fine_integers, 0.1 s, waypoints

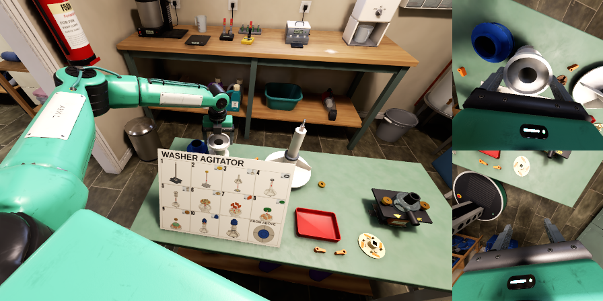R 406 -446 341, -1 1 -100, 69 -73 -1, 70. L 655 291 132, -1 0 -100, 38 -92 0, 97. Base. Camera 128 31 701, 63 27 -73, 39 -92 0
40640,-44576,34067,-29113,-11558,46,7005,65453,29095,13184,30791,6140,-128,9690,0,0,0

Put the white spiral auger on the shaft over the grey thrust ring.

40630,-44541,34088,-29053,-11520,-56,7005,65550,28979,14518,30882,6022,-122,9200,4,-10,1
